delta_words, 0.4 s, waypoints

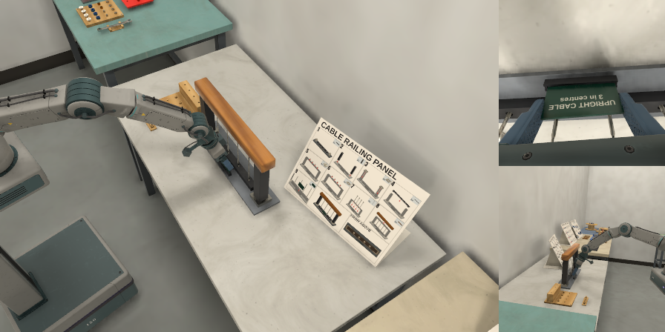R -97 1161 987, 33 93 16, -52 4 86, 89. Base. Camera 1220, 0 77 63, 100 0 0

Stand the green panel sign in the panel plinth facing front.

R right 1 down 9 near 2 tipaway 2 tipleft 1 close 6 B500500500
